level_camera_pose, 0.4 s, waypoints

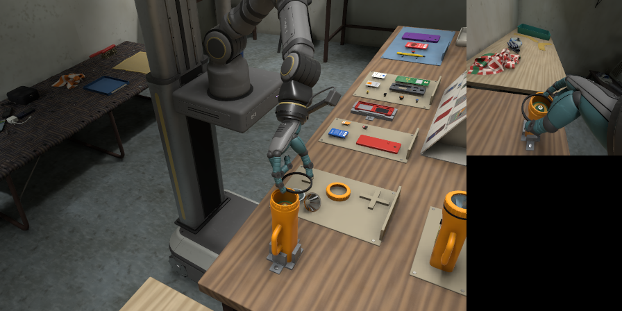R 79 484 571, 28 87 -40, -82 0 -58, 37, tips 14 5 104, 13 73 105, 5 37 56. Camera 1460, -5 59 81, 100 8 0
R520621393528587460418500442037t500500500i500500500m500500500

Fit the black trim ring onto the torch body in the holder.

R513622388529587460420500441022t499506500i500495500
